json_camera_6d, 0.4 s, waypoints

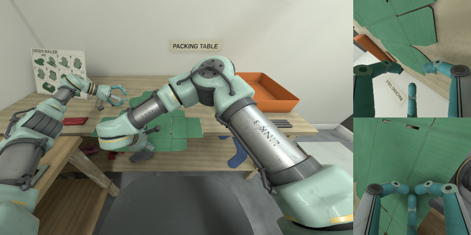R -144 107 540, 8 28 96, -14 95 -27, 14, tips 0 -15 133, 13 7 132, -13 7 132. L -307 -110 706, 72 20 67, -62 63 47, 48, tips 0 32 133, 28 -16 133, -28 -16 133. Base. Head 0 42. Camera 457, 0 -74 -67
{"right": {"position": [-0.144, 0.107, 0.540], "rotation": [0.987, 0.110, -0.113, -0.137, 0.954, -0.267], "gripper": 0.014, "thumb": [0.000, -0.015, 0.133], "index": [0.013, 0.007, 0.132], "middle": [-0.013, 0.007, 0.132]}, "left": {"position": [-0.307, -0.110, 0.706], "rotation": [0.331, 0.747, -0.576, -0.615, 0.634, 0.468], "gripper": 0.048, "thumb": [0.000, 0.032, 0.133], "index": [0.028, -0.016, 0.133], "middle": [-0.028, -0.016, 0.133]}, "base": [0.000, 0.000, 0.000], "head": [-0.001, 0.735]}

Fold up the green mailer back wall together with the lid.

{"right": {"position": [-0.145, 0.125, 0.554], "rotation": [0.988, 0.109, -0.111, -0.136, 0.954, -0.267], "gripper": 0.015, "thumb": [0.000, -0.015, 0.133], "index": [0.014, 0.007, 0.132], "middle": [-0.014, 0.008, 0.132]}, "left": {"position": [-0.300, -0.095, 0.721], "rotation": [0.333, 0.745, -0.578, -0.611, 0.637, 0.469], "gripper": 0.048, "thumb": [0.000, 0.032, 0.133], "index": [0.027, -0.016, 0.132], "middle": [-0.028, -0.016, 0.133]}, "base": [0.000, 0.000, 0.001], "head": [0.002, 0.735]}
